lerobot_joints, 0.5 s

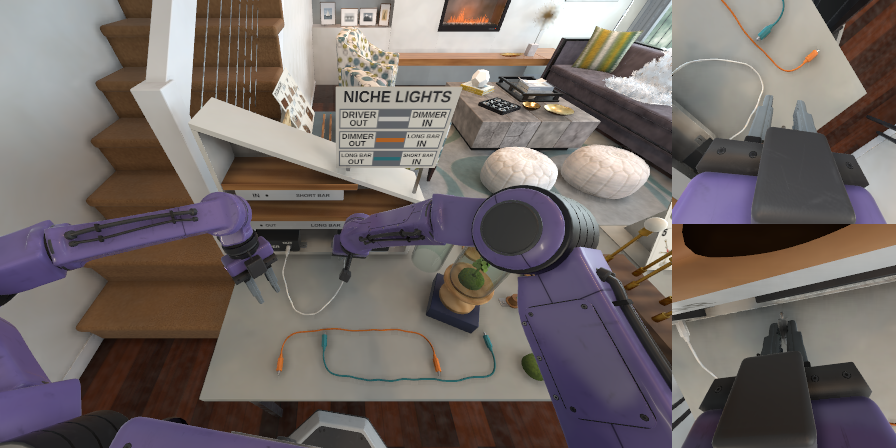R joints 115 -10 33 79 -52 -29 72, 575 46 53, 34 18 -92, 13 -98 -14, 12. L joints 110 68 64 122 -40 -92 -57, 378 206 155, -23 -26 -94, -74 67 0, 31. Torso joints 758. Base. Camera 129 11 674, 68 9 -73, 14 -99 0
{"right_j1.pos": 114.8, "right_j2.pos": -10.3, "right_j3.pos": 32.5, "right_j4.pos": 79.4, "right_j5.pos": -52.4, "right_j6.pos": -29.1, "right_j7.pos": 72.4, "right_grip.pos": 13, "left_j1.pos": 110.2, "left_j2.pos": 67.5, "left_j3.pos": 64.1, "left_j4.pos": 122.1, "left_j5.pos": -39.8, "left_j6.pos": -91.6, "left_j7.pos": -56.6, "left_grip.pos": 33, "t1.pos": 757.7, "forward.pos": 0.0, "left.pos": 0.0, "turn_left.pos": 0.0}

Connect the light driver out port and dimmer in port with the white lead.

{"right_j1.pos": 110.4, "right_j2.pos": -8.3, "right_j3.pos": 34.6, "right_j4.pos": 72.9, "right_j5.pos": -49.8, "right_j6.pos": -33.6, "right_j7.pos": 67.1, "right_grip.pos": 0, "left_j1.pos": 110.2, "left_j2.pos": 67.6, "left_j3.pos": 64.1, "left_j4.pos": 122.1, "left_j5.pos": -39.8, "left_j6.pos": -91.7, "left_j7.pos": -56.7, "left_grip.pos": 33, "t1.pos": 757.7, "forward.pos": 0.0, "left.pos": 0.0, "turn_left.pos": 0.0}
